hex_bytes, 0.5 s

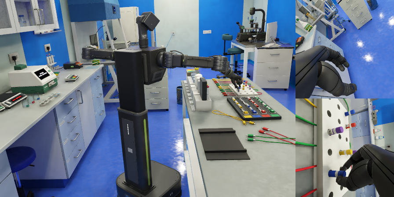R 649 561 1793, 29 87 -41, 81 0 58, 3, tips 13 28 104, 13 50 105, 5 37 57, -8 34 51, -17 33 46. L -285 480 2263, -1 100 0, 10 0 -99, 36, tips 13 -15 105, 20 -64 105, 6 -64 105, -8 -34 55, -18 -33 50. Base. Camera 614, -2 32 95, 100 6 0

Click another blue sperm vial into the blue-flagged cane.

5A368D66E812AA49E0FFF80080080080080080080180F7DF7F580B7DF7F78197DC7FD8027FF8008008008E0800800800800800800800800800800800800800800800800800800
